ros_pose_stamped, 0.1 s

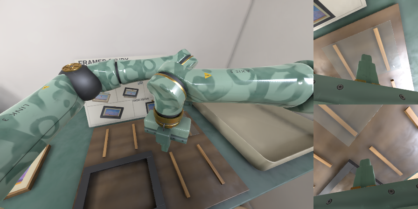R 451 46 69, 0 0 -100, -8 -100 0, 0. L 612 33 69, 1 1 -100, -7 -100 -1, 0. Base. Camera 260 22 368, 79 21 -58, 26 -97 0
right_pose: {position: {x: 0.4507, y: 0.0457, z: 0.0686}, orientation: {x: -0.999, y: 0.042, z: -0.001, w: 0.001}}
right_gripper: {position: 0.0000}
left_pose: {position: {x: 0.6123, y: 0.0326, z: 0.0689}, orientation: {x: -0.999, y: 0.037, z: -0.005, w: 0.005}}
left_gripper: {position: 0.0000}
base: {forward: 0.0000, left: 0.0000, turn_left: 0.000}

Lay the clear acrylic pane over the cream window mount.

right_pose: {position: {x: 0.4586, y: 0.0383, z: 0.0690}, orientation: {x: -1.000, y: -0.002, z: 0.000, w: 0.001}}
left_pose: {position: {x: 0.6200, y: 0.0392, z: 0.0682}, orientation: {x: -1.000, y: -0.007, z: -0.005, w: 0.005}}
